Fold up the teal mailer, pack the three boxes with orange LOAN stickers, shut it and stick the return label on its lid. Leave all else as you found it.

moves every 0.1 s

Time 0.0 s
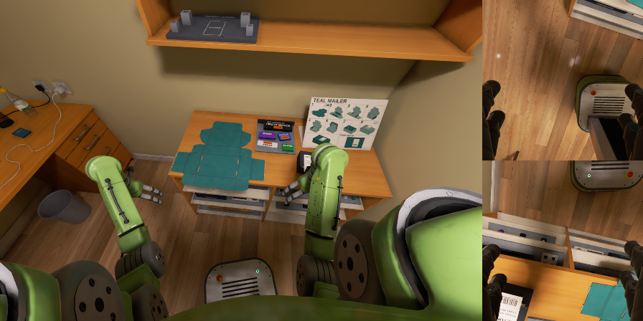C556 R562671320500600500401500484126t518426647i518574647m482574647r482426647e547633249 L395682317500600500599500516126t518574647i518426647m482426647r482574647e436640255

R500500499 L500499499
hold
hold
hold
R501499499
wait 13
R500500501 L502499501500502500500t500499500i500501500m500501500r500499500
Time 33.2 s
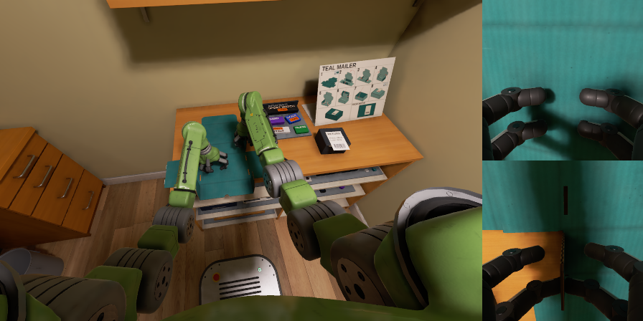C556 R504672390495599510401496484040t518475639i518531644m482507635r482493635e529619310 L471682359522598504404522485030t518523631i518477630m482477631r482523631e452635282

Ri500505503 Lt500508505
R500501501
hold
R500502501
hold
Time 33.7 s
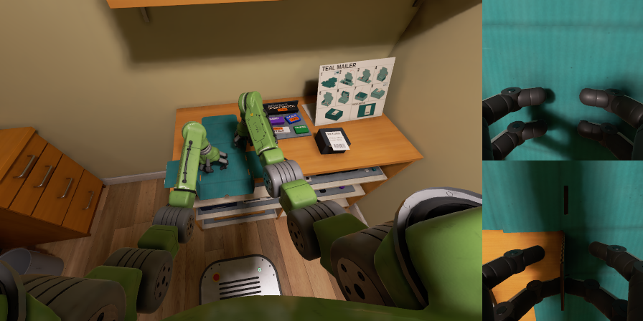C556 R504672390495599510401496484044t518475639i518535647m482507635r482493635e529619311 L471682359522598504404522485030t518523631i518477630m482477631r482523631e452635282

hold
hold
R500498496
R500494490499500499500
R501492485498500499500 Lr500501502
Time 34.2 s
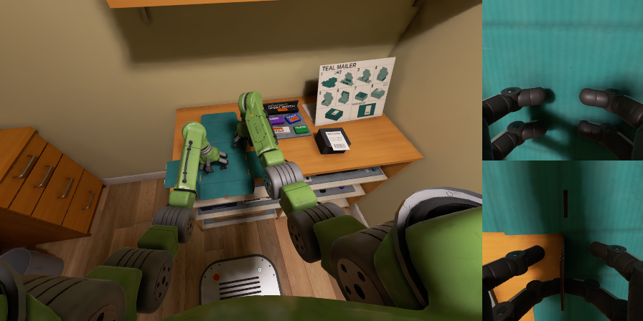C556 R504670388495599510401497484044t518475639i518535647m482507635r482493635e529619309 L471682359522598504404522485030t518523630i518477630m482477631r482523631e452635281

R501493482498500500500
R501495481498500500500
R502496480
R501499479498500500500
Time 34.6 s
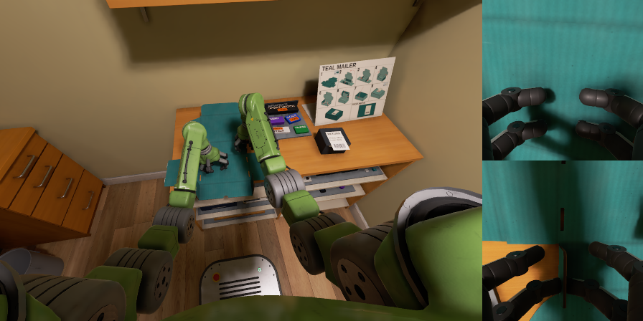C556 R505668380495600508401497484044t518475639i518535647m482507635r482493635e530623303 L471682359522598504404522485030t519523630i518477630m482477631r482521631e452635281

R500501479498500500500
R500505478497500499500 Lr500504502
R500509479
R500512480497500500500
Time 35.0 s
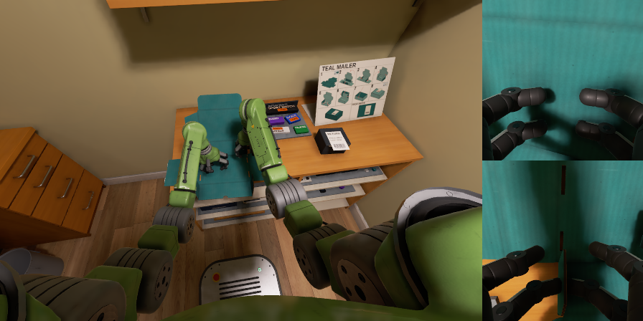C556 R506668373496600506401497485044t518475639i518535647m482507635r482493635e532626297 L471682359522598504404522485030t519523630i518477630m482477631r482521631e452635282

R501515482
R501517485t500492507i500501500 Lr500505502
R500518488
R500518492497500499500t500491506
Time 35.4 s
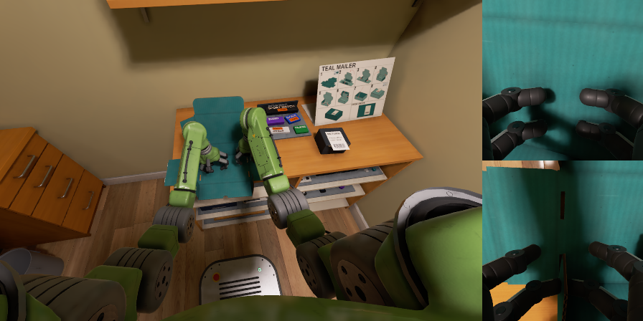C556 R506672366496600505401496485049t518471643i518536647m482507634r482492634e533630292 L471682360522598504404522485030t519523630i518477630m482477631r482522631e452635282

R500517497t500495502 Lt499508505r500505502
R500513500 Lr500505502
R500508501499499500500
R500506502 Lr500505502
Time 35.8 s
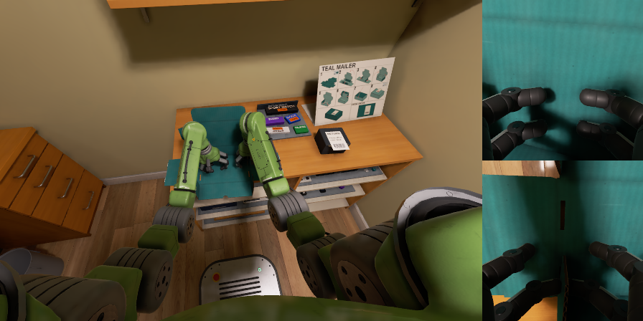C556 R507676365496600504401497485056t518464647i518536647m482507634r482492634e533631292 L471682360522597504404522485030t518523630i518477630m482477631r482522631e452635282

hold
L499510496500501498500t500508505
L500494491501504499500r500505502
L502477483503507500500r500505502
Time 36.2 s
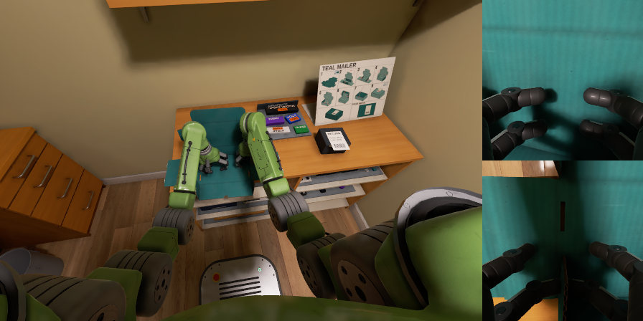C556 R507677364496600504401497485056t518464647i518536647m482507633r482493634e534631290 L471679356522598503403522489036t518529634i518477630m482477631r482526632e453636280

L508473470508505504500t500503502r500500499
L514481455511501507500t500495497r500497498
Re500501501 L517489446512499509500t500493496r500496498e504517439
L518494446513498509500
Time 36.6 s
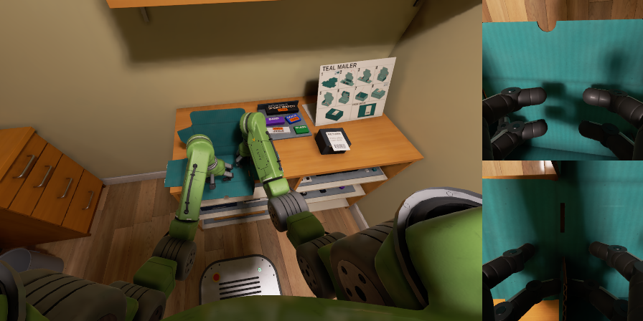C556 R507677364496600504401497485056t518464647i518536647m482507634r482492635e533632290 L477672338511598520401512493032t518525632i518477630m482477631r482524631e455642261

R500503499 L519504449514497508500t500497498
L521513452514496506500r500499500
L522520455515496505500
L521525459515496504500
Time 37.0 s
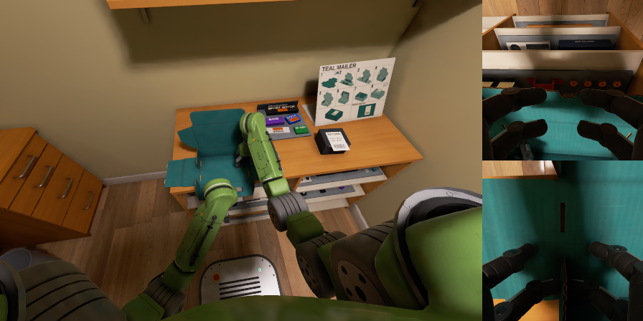C556 R507678364496600504401497485056t518464647i518536647m482507634r482493634e533632291 L486679319499591541401504489030t518523631i518477630m482477631r482523630e450648235

L518529471512497503500
L515532486508498502500
L510531500
L506524510501499499500
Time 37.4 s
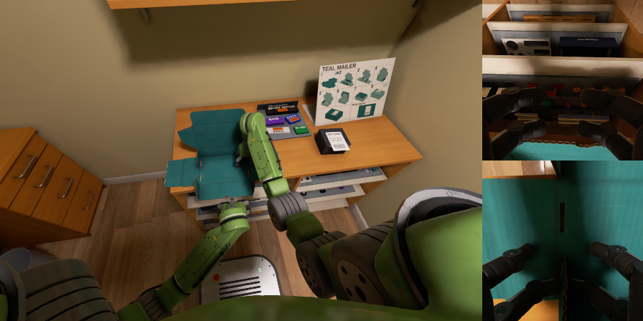C556 R507678364496600504401497485056t518464647i518536647m482507634r482493634e533632291 L492691315495587550401503486030t518523631i518477630m482477631r482523630e444649228

L503509513501499497500
L501493513502499495500
L500483510502498492500
L500478508503496490500
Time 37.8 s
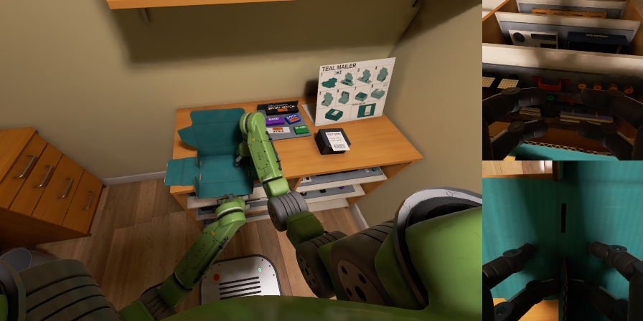C556 R507677365496600504401497485056t518464647i518536647m482507634r482493634e533632291 L492689320502586552402512483030t518523631i518477630m482478631r482523630e445650228

L501476510503496489500
L501477514503496490500
L501480518503497493500
L500482520502498497500m500497501
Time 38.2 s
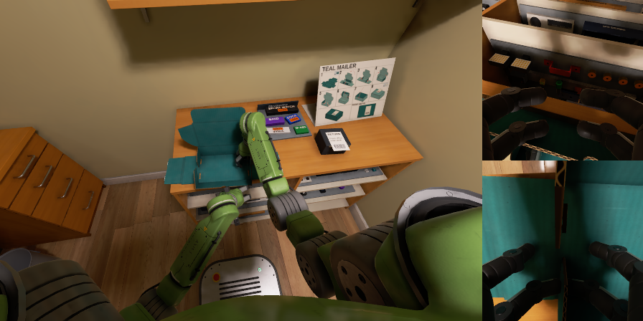C556 R507677365496600504401497485056t518464647i518536647m482507634r482492635e534632291 L493680326510582556405525481030t518523631i518477630m482479630r482523630e446649228

L499484521503499499500
L499486522504499500500
L499490520504499501500m500497501
L499493518503499501500
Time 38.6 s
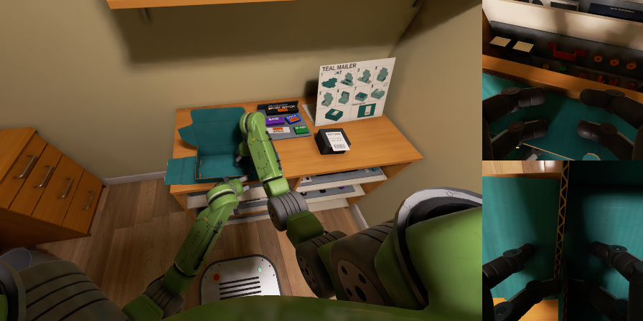C556 R507677365496600504401497485056t518464647i518536647m482507634r482492635e533632291 L492675335509579561405525482030t518523631i518477630m482478630r482523630e449649233

L499496511
L500498504501500500500
L501499501
hold
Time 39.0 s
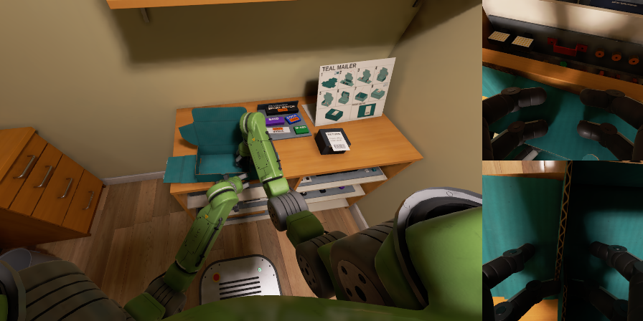C556 R507677365496600504401497485056t518464647i518536647m482507634r482492635e534632291 L492675337509578562405525482030t518523631i518477630m482478630r482523630e450649234

Lm500496501
L500499501m500496502
L499499503
L499499504499501500500
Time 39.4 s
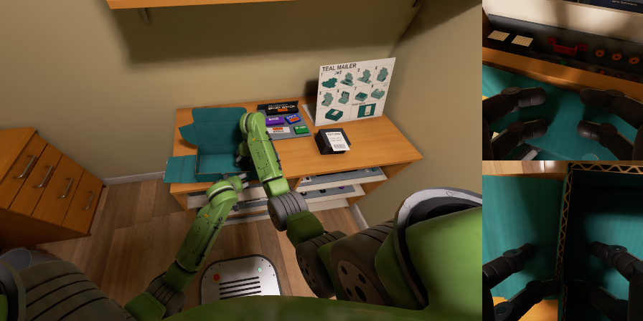C556 R507677365496600504401497485056t518464647i518536647m482507634r482492635e533632291 L492675337509578562405525482030t518523631i518477630m482477630r482523630e450649235

L499499504
hold
hold
hold
Rt500516501i500490501 Lm500495502
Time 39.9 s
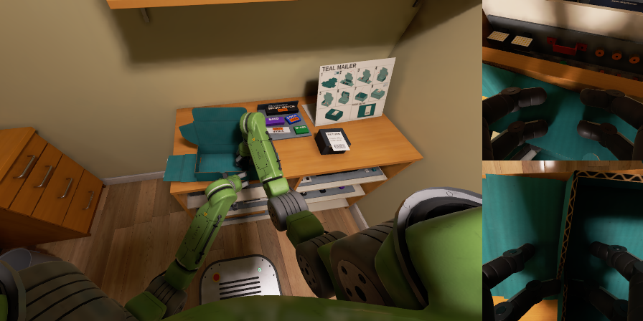C556 R507678365496600504401497485056t518464647i518536647m482507634r482492635e534632291 L491675338509579561405525483030t518523631i518477630m482478630r482523630e451649235

Rt500519499i500485498
Rt500519498i500485497
Rt500520496i500485496
Rt500518496i500485495
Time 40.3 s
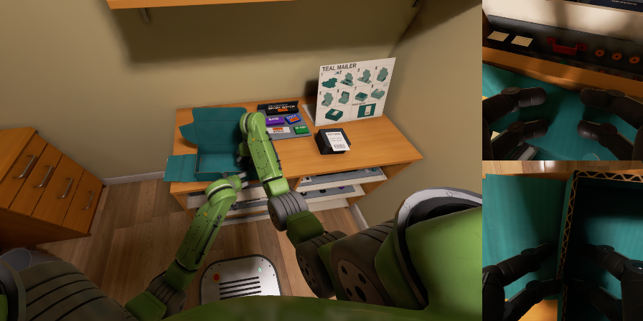C556 R507678365496600504401497485018t518486645i518521645m482507634r482492635e534632291 L491675338509579561405525483030t518523631i518477630m482478630r482523630e451649235

Rt500517496i500486495
Rt500518494i500486494
Rt500518492i500486493 Lm500494503
hold
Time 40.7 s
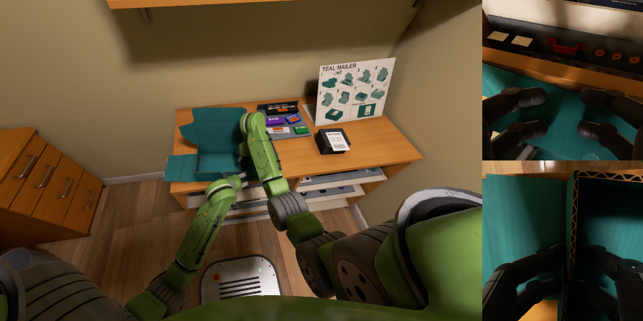C556 R507678365496600504401497485000t518499644i518513642m482507634r482492635e534632291 L491675338509579561405525483030t518523631i518477630m482478630r482523630e451649235

Rt500505495
Rt500506492
Rt500505493
Rt501509492
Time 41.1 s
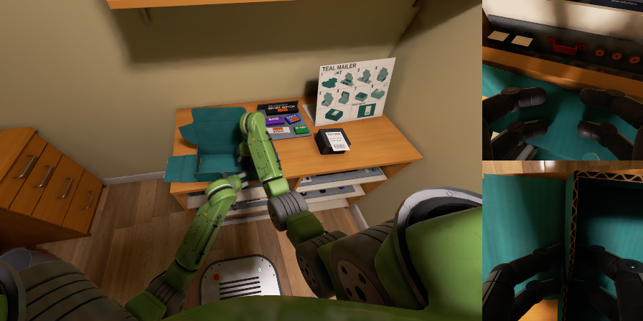C556 R507678365496600504401497485000t518497642i518511641m482507634r482492635e534632291 L491675338510579561405525483030t518523631i518477630m482478630r482523630e451649235

Rt501514489i500488494 Lm500494503
Rt501519488
R500504498 L490493496498501501500
R500506499 L476485488496503503500
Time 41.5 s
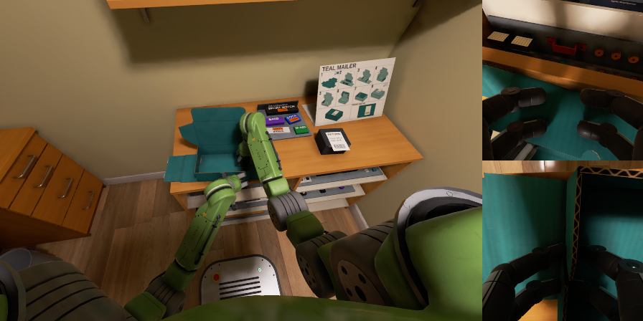C556 R507678365496600504401497485000t519500641i518513641m482507634r482492635e533632291 L489673337510579560404524483030t518523631i518477630m482475632r482523630e450649235

R500507499500500500500t499506496 L463481487495505504500m500497501e497500494
R500509500t498508494 L456482491493506505500m500503498
R500511500t497509494 L453483495492506506500m500505498
R501512500t498511493 L452483496492506506500
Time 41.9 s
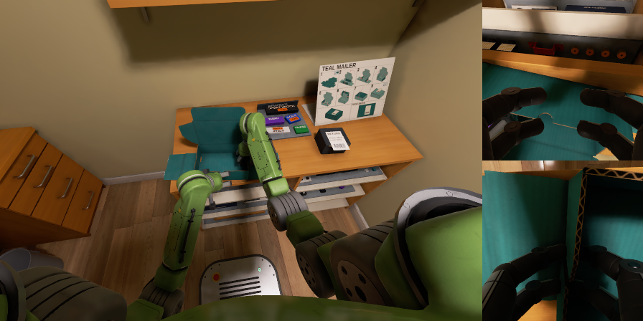C556 R506678366496600505401497485000t518499641i518513640m482506633r482492634e533632292 L472665333509585552402517490030t518523631i518477630m482474632r482523630e450648235

R501512500t498512493 L452485498492506505500
R501514499t500513492 L452487502491505504500m500501499
R501516499 L453494509488504502500
R501517499 L453501517485503500500
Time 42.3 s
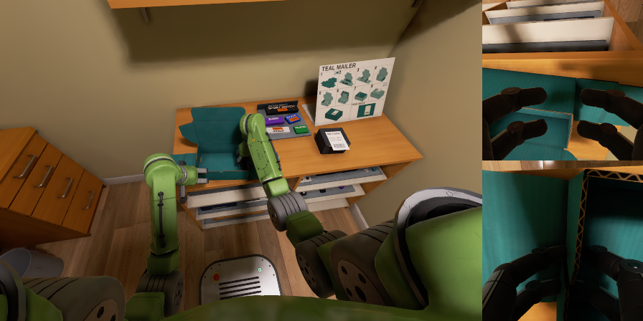C556 R506679366495600505401496485000t518500640i518513640m482506633r482492634e533633292 L451660334509591539401512496030t518523631i518477630m482477631r482523630e449644245

R501518499 L454505523484502499500
R501519499 L455508526483501498500
R501518499 L456510527483500497500
Rt501507494e500505498 L457512527484500497500e476467547
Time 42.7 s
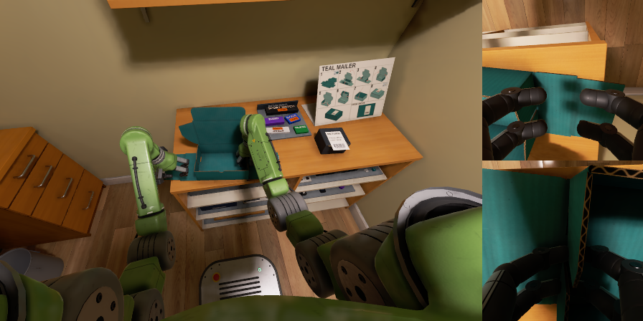C556 R506679366495600505401496485000t518502638i518514640m482507633r482492634e533633292 L431663343514598515401515495030t518523631i518477630m482477630r482523630e441634267

Rt501508494 L460516528487500497500e477471542
Rt502509493e500501497 L465522528492500498500e479483536
Rt501512491 L472529526496500500500
Rt501515489 L478532524
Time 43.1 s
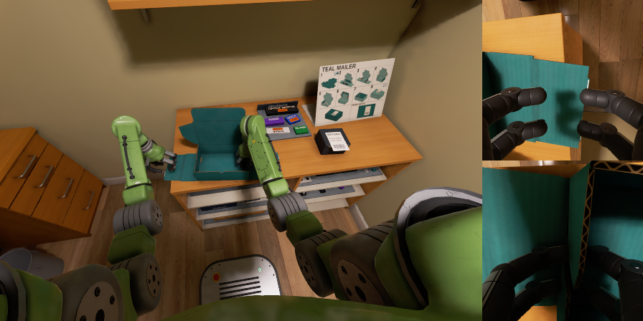C556 R507681366495600505401496485000t519502636i518515640m482507633r482492634e534633292 L416673353519598500402519493030t518523631i518477630m482477630r482523630e432626283

Rt499518487 L487531517
R501514497 L497527508
L507518502
L512508501
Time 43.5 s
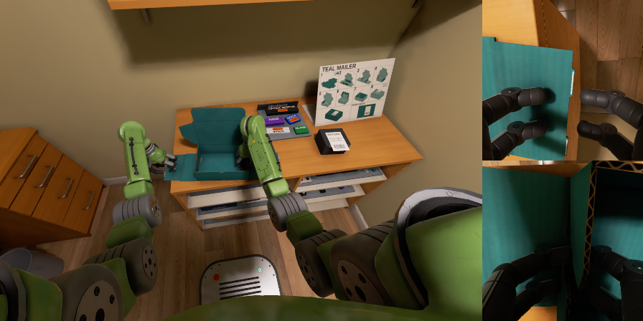C556 R507681366495600505401496484000t519505634i518517641m482507633r482492634e534633291 L413684357518598501402518493030t518523631i518477630m482477630r482523630e430627286

Rt500505497 L513502501
Rt499508493 L511500501
Rt499511491 L508500501
Rt499513490 L506498501t501495499
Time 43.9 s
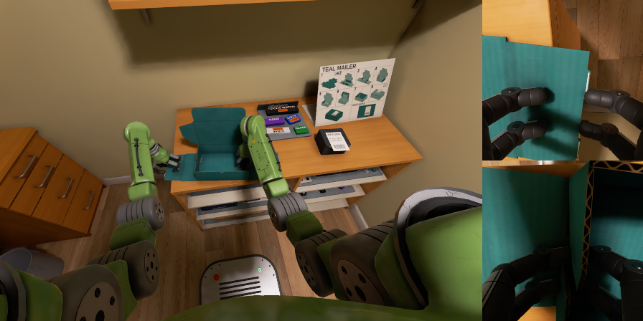C556 R507681366495600505401496485000t518504634i518516640m482506633r482492634e534633292 L416684358517599501402517493035t518528632i518477630m482477630r482524631e432628285

Rt500516488 L505493501t501493498
Rt500518486 L506488501t500492498
L508485501t500491497r500497499
L509485501t500490497
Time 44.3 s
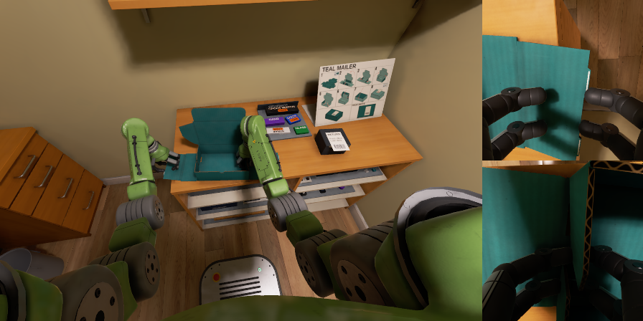C556 R507681366495600505401496484000t518505634i518517640m482506633r482492634e534633291 L417679358517599501402517493035t519528632i518477630m482477630r482525631e432627285

L511486501t500489497
L513487501r500497499
L515489501t500489496
L517491502
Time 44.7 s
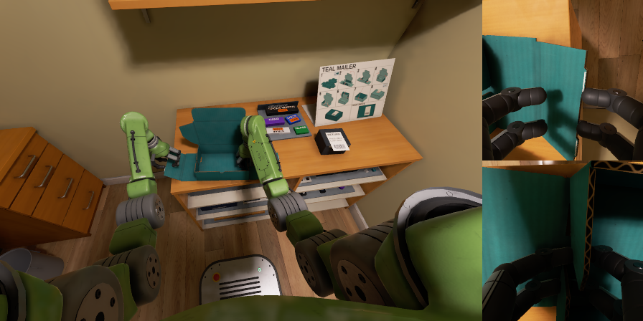C556 R507681366495600505401496484000t518505634i518518640m482506633r482492634e534633292 L419673358517599502402517493032t519525631i518477630m482477630r482522630e434625286

L515495502
Lr500501501
Lt500496501
Lt499499502
